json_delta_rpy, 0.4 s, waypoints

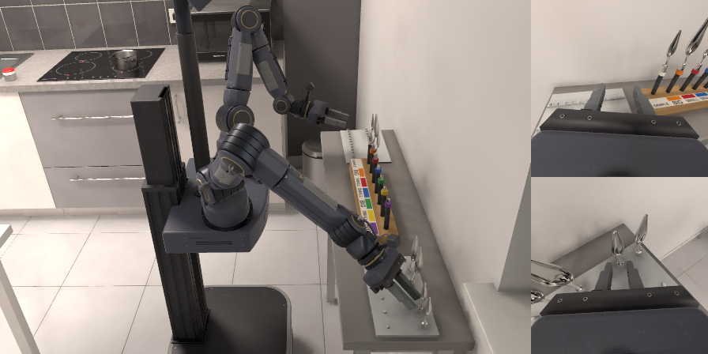R 543 -540 39, 67 -38 -64, -50 -87 0, 26. L 444 223 144, 95 -24 -22, -25 -97 0, 50. Base. Camera 288 -1411 916, -7 85 -52, 100 5 -5

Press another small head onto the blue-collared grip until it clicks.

{"right": {"position": {"x": 13.6, "y": -8.3, "z": -12.3}, "rotation": {"roll": -0.1, "pitch": 0.0, "yaw": 0.0}}, "left": {"position": {"x": 0.3, "y": -0.2, "z": 0.0}, "rotation": {"roll": -0.1, "pitch": 0.0, "yaw": 0.0}}}
